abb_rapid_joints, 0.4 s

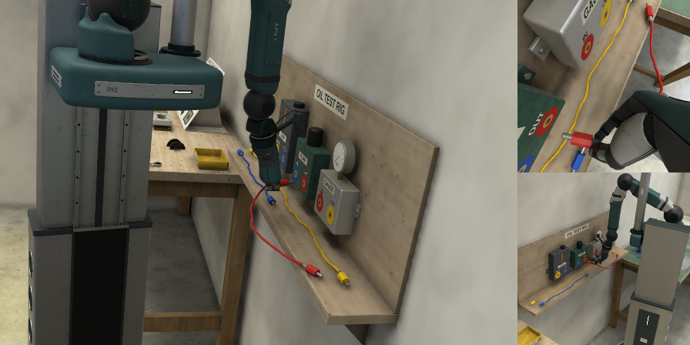R joints -99 57 121 -14 128, -25 445 84, -56 50 -66, 67 -21 -72, 0, tips 15 36 124, 17 56 125, 6 45 63. Torso joints 938. Base. Camera 1174 -276 584, -83 46 -32, 44 89 13
MoveAbsJ [-98.7,57.3,120.8,-14.5,128.2], vmax, fine, tool0;
g_MoveTo 0.0;
Set_thumb [14.7,36.3,123.9];
Set_index [17.1,56.2,125.2];
Set_middle [6.4,45.2,62.7];
Set_torso [937.8];
Set_base [0.0,0.0,0.0];

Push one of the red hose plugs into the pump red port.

MoveAbsJ [-99.1,56.3,119.0,-9.2,134.7], vmax, fine, tool0;
Set_thumb [16.2,45.1,121.0];
Set_index [18.1,47.9,122.2];
Set_middle [6.4,44.7,62.9];
